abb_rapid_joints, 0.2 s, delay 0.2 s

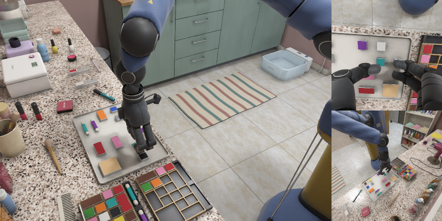R joints -32 121 18 114 -63 17 56, 624 -551 47, 0 0 -100, 25 97 0, 26, tips 0 -25 159, 15 23 160, -15 23 160. Torso joints 537. Base. Camera 966 -56 667, -53 -56 -64, -73 69 0
MoveAbsJ [-31.7,121.4,17.6,114.1,-62.8,16.7,55.9], vmax, fine, tool0;
g_MoveTo 26.0;
Set_thumb [0.0,-25.2,158.7];
Set_index [15.2,23.3,160.4];
Set_middle [-15.2,23.3,160.4];
Set_torso [536.9];
Set_base [0.0,0.0,0.0];

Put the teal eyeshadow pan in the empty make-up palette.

MoveAbsJ [-31.0,119.9,15.9,113.8,-62.8,15.2,54.6], vmax, fine, tool0;
g_MoveTo 26.1;
Set_thumb [0.0,-24.8,158.7];
Set_index [15.2,23.4,160.3];
Set_middle [-15.2,23.4,160.3];
